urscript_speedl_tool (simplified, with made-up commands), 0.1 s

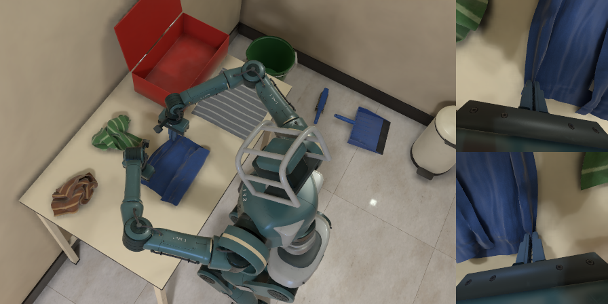R -96 1743 989, -5 99 -9, -88 -1 47, 4. L -201 1744 812, 4 99 10, 87 2 -50, 2. Base. Camera 1758, 6 88 47, 100 -7 0

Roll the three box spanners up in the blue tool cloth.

right: speedl(in_tool([0.005, -0.027, -0.068, -0.12, -0.04, 0.03]), a=5)
right: rq_move(242)
left: speedl(in_tool([0.008, 0.029, -0.065, 0.13, 0.01, 0.02]), a=5)
left: rq_move(243)
set_base([0.000, 0.000, 0.00])
